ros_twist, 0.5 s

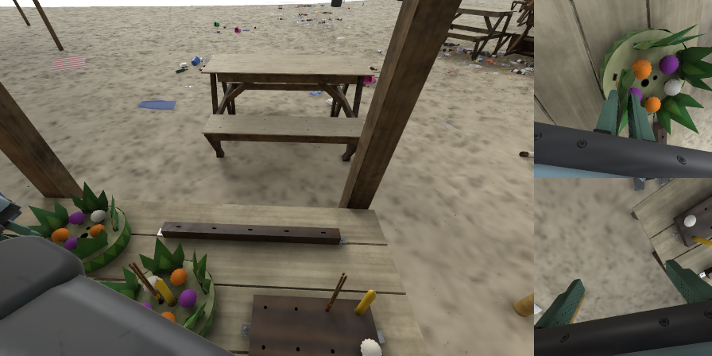R 325 -327 336, 0 0 -100, 0 100 0, 110. L 218 620 129, 30 -3 -95, 95 -8 30, 15. Base. Head 23 42. Camera 156 32 566, 68 29 -67, 39 -92 0

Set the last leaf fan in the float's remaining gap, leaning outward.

right_twist: {linear: {x: 0.000, y: 0.000, z: 0.000}, angular: {x: 0.00, y: 0.00, z: 0.00}}
right_gripper: {position: 0.110}
left_twist: {linear: {x: 0.001, y: 0.000, z: -0.015}, angular: {x: 0.02, y: 0.00, z: 0.02}}
left_gripper: {position: 0.012}
cmd_vel: {linear: {x: 0.000, y: 0.000}, angular: {z: 0.000}}
head: {pan: 0.00, tilt: 0.00}
